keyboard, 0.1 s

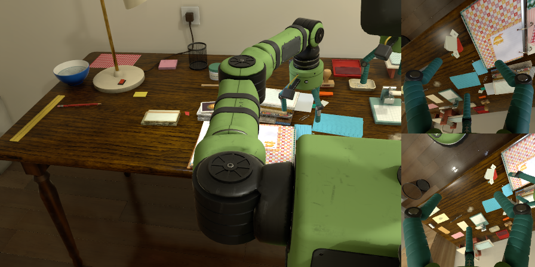R 395 437 753, 0 100 0, -98 0 21, 102. L 250 578 884, 10 99 5, -97 9 21, 102. Camera 1490, -4 58 81, 100 7 0

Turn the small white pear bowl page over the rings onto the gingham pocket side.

R> f7 L> f7
